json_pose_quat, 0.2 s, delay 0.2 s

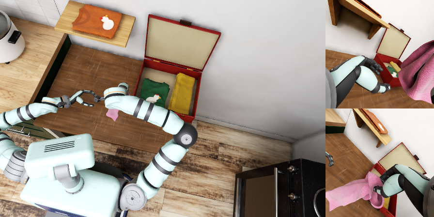R 469 -52 1152, -1 0 -100, 100 1 -1, 5, tips 11 32 103, 14 51 104, 2 50 104. L 472 115 990, 0 -95 -32, -100 0 0, 37, tips 12 -14 105, 18 -64 105, 3 -63 105. Base. Camera 75 -221 2036, 40 -2 -92, 23 -96 12
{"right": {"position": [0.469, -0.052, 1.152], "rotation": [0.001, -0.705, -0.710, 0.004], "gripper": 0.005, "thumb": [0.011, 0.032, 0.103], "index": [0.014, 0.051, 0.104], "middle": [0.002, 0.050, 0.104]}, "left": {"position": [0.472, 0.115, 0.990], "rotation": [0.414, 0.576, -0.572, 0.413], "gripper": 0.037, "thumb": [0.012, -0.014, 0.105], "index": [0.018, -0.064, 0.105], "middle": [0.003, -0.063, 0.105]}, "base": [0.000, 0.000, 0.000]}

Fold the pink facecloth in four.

{"right": {"position": [0.468, -0.054, 1.152], "rotation": [0.001, -0.705, -0.709, 0.001], "gripper": 0.000, "thumb": [0.016, 0.058, 0.090], "index": [0.016, 0.034, 0.097], "middle": [0.003, 0.041, 0.100]}, "left": {"position": [0.471, 0.114, 0.990], "rotation": [0.413, 0.576, -0.572, 0.412], "middle": [0.003, -0.064, 0.105]}}
